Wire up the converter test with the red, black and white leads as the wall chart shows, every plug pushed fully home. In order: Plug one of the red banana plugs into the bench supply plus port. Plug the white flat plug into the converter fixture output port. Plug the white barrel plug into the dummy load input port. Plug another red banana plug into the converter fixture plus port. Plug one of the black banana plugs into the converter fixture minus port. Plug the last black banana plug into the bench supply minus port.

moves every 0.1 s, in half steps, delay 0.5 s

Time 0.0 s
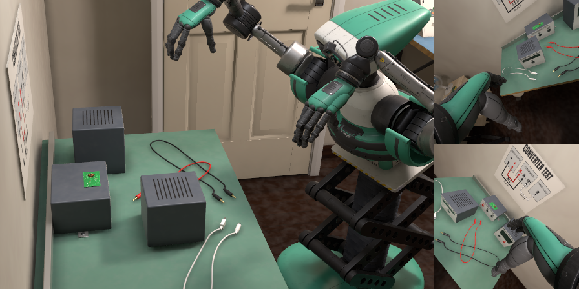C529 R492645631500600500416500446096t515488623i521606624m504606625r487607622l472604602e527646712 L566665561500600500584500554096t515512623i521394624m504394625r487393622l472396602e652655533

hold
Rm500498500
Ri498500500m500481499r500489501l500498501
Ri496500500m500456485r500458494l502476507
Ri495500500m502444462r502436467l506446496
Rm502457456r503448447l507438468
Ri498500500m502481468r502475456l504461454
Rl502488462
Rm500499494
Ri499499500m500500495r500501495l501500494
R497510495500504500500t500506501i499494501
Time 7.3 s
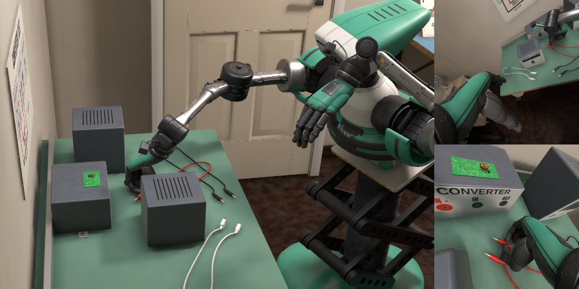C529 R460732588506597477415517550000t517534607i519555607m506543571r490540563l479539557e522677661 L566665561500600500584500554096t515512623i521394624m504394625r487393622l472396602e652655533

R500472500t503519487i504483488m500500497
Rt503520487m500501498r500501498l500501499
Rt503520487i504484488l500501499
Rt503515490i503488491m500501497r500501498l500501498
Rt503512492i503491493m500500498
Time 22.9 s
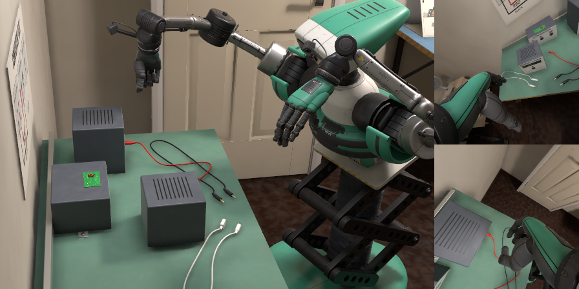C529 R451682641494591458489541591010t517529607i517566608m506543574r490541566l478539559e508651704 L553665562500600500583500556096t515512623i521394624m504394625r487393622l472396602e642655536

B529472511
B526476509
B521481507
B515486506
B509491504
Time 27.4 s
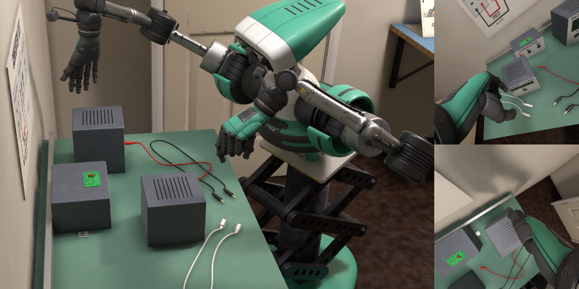C529 R422669623531575442451565558029t556604574i527643597m504653602r483644598l460622585e461651702 L518683560497600505593501537027t515483625i515425626m506457575r490460567l479461560e618667541

R547502447477462491500 L496550493503524505500t500494499i500506499m500500499
R547500447477462491500 L497550495503524503500t501485496i502512496m500500498r500500498l500500498
R549502447477462491500 L497548495505524503500t500500501i500497500m500500501r500500501l500500501
R549504447477462491500 L497548495505524503500r500500501l500500501
R547502447477462491500 L497546495503524505500t499509502i498489503m500500502l500500501
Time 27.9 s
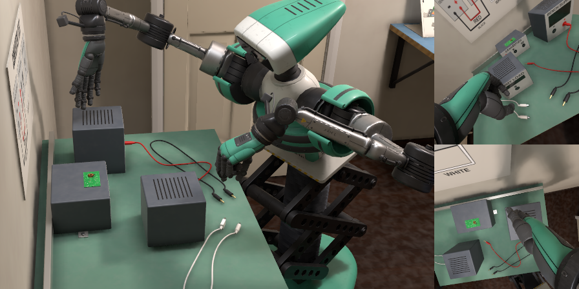C529 R435667610558560445441578523029t556604574i527643597m504653602r483644598l460622585e460655700 L517697558496599509599503514006t516470624i516440624m506457574r490460566l479461559e623675542

R547502449477462491500 L497544495503524505500
R545502450477462491500 L499538494503522503500
R542504453477462491500 L499530496502518501500
R535506458477462491500 L498520499502514501500
R530508464477462491500 L498514500502510501500
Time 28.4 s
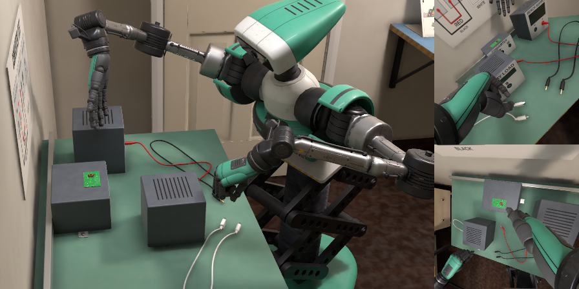C529 R449667596580544459446583485029t556604574i527643597m504653602r483644598l460622585e458659693 L516711557496599514599505491005t515468624i516439624m506456574r490460566l479461560e626679542

R526508471480466493500 L500508500500506502500
R519508479482472494500 Le500492500
R513504486486478495500 L502498501500500500500
R508504492491484496500
R505502495496492499500
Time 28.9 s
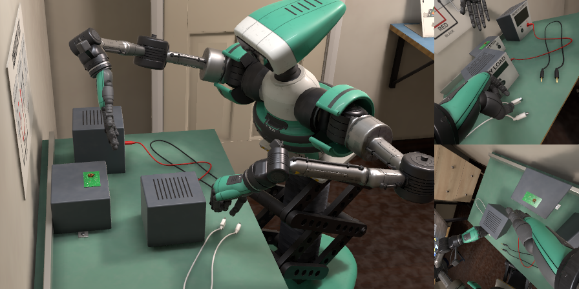C529 R461668584594531484465580451029t556604574i527643597m504653602r483644598l460622585e458664679 L515719556496598517596509474008t515470624i515436625m506456575r490460566l478461560e625681542

L500500500
R500498500500500500500
hold
hold
L500504500
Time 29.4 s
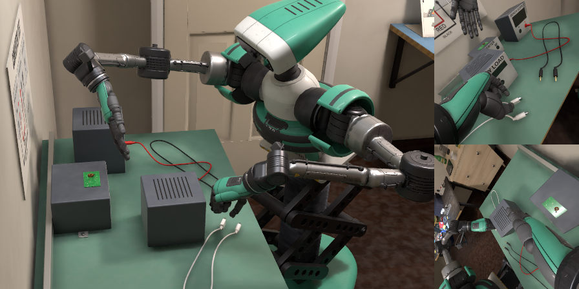C529 R465670580597525501482574435029t556604574i527643597m504653602r483644598l460622585e461668667 L515720556496598518596509472008t515470624i515436625m506456575r490460566l478461560e625680542

L498512500
L496520501500500498500
L496526499
L498528499
L500526500
L500518500
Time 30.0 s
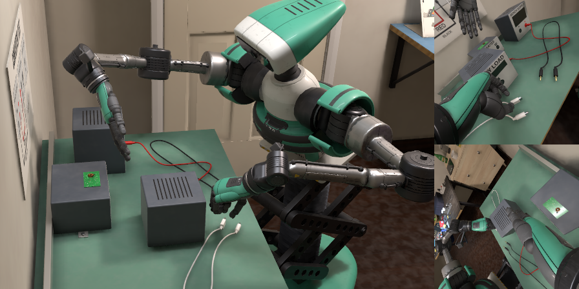C529 R465670580597525502482573435029t556604574i527643597m504653602r483644598l460622585e462668666 L515721556496598518596509472008t515470624i515436625m506456575r490460566l478461560e624680542

L500512500
L500508502
hold
hold
hold
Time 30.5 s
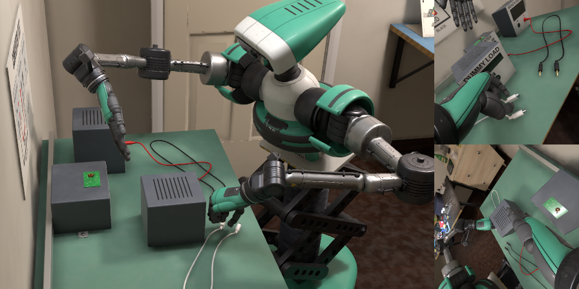C529 R465670580597525501482573435029t556604574i527643597m504653602r483644598l460622585e462668666 L514727556497598518596508472008t515470624i515436625m506456575r490460566l478461560e623682541

hold
L502500500t500497500i500503500
L502502500t500496500i500505500
L500502500
Lt500497500i501505500
Lt500497500i501505500
Lt500497500i501505500
Lt500497500
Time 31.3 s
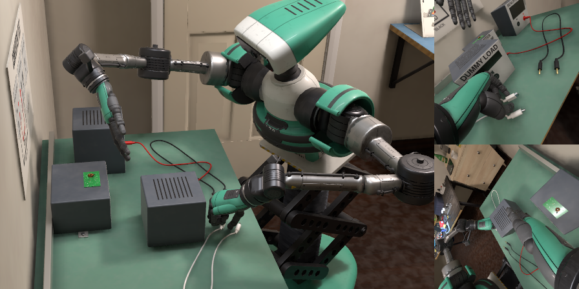C529 R465670580597525501482573435029t556604574i527643597m504653602r483644598l460622585e462668666 L515729556497598517596508472008t515470624i515437625m506456575r490460566l478461560e624682541

Lt500496499i500506498
L500492502t501485495i502516493m500500497r500500497l501500498
L500482502t503476489i505525487
L500474500t503473488i505526487m500500497r500500497l501500497
L502468500m500500497r500500497l501500497
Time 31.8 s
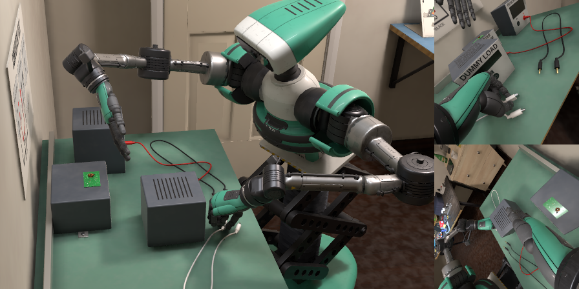C529 R465670580597525501482573435029t556604574i527643597m504653602r483644598l460622585e462668666 L514730556497598517596508472000t515465624i516443626m506456574r490460566l478461560e623682541

L500462500t504473488m500500497r500500497
L500458500i505526487m500500497r500500497l500500498
L500462500m500500497r500500497l500500498
L500474502
L500486502m500500497r500499497l500499498
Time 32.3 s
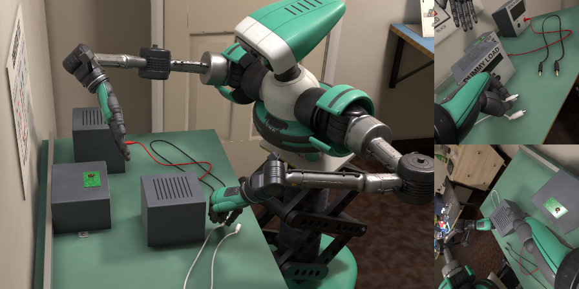C529 R465670580597525501482573435029t556604574i527643597m504653602r483644598l460622585e462668666 L514727556497598517596508472000t515464624i516446625m506456572r490460563l479461557e623682541

hold
Lm500500497l500499498
hold
R502502500 L502498501m500499498r499499499l500499499
R503512497 L508488506500494500500
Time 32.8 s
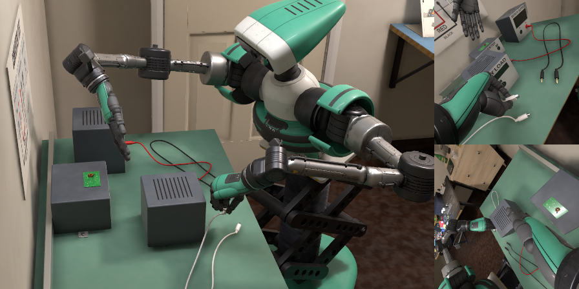C529 R465670580597525501482573435029t556604574i527643597m504653602r483644598l460622585e462668666 L514717556497598517596508472000t515463624i516446625m506456567r490460559l479461554e623680541

R504524493 L514476515500488500500
R505538488 L520466524500482500500m500500499r500498499l500499499
R504548484e498516499 L522458532500476500500
R506556482 L515448537500472500500
R507560480 L508446539500470500500
R507562480 L502452534500474500500
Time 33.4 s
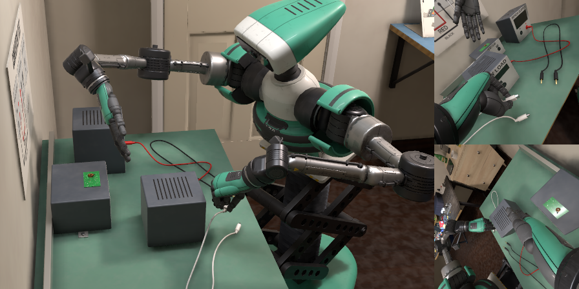C529 R465671580597525501482573435029t556604574i527643597m504653602r483644598l460622585e461669667 L515716557496598517596508474000t515463624i516446625m506455563r490459557l478459551e624680542

R507560480 L499460529502478500500
R507560480 L499470523502484500500
R507560480 L499478515500488500500
R506554482 L500488508
R505542486
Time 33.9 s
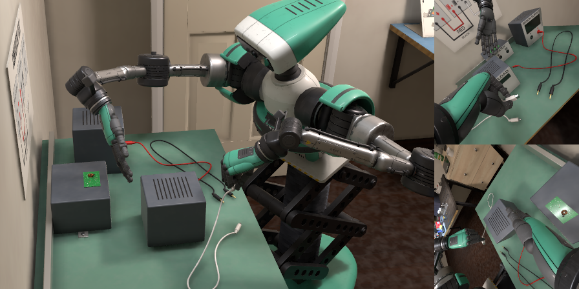C529 R467684575597525502482573435029t556604574i527643597m504653602r483644598l460622585e461674666 L519704565492598516600508496000t515463624i516446625m506455563r490457556l478458550e630678544

R504530491
R505520495
R510510498
R517502502
R520498505
